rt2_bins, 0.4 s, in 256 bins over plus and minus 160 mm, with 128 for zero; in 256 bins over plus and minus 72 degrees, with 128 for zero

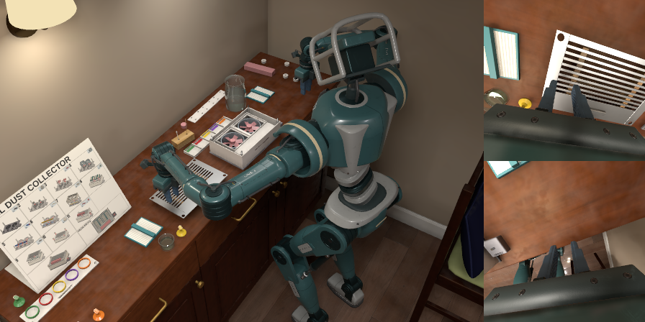R 425 -250 92, 0 0 -100, 6 -100 0, 25. L 368 507 59, 0 -1 -100, 25 -97 1, 28. Base. Camera -692 1093 1359, 54 -47 -70, -68 -73 -4

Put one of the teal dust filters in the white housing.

0 128 128 128 128 128 128 197 118 200 117 128 128 130 189 128 128 128
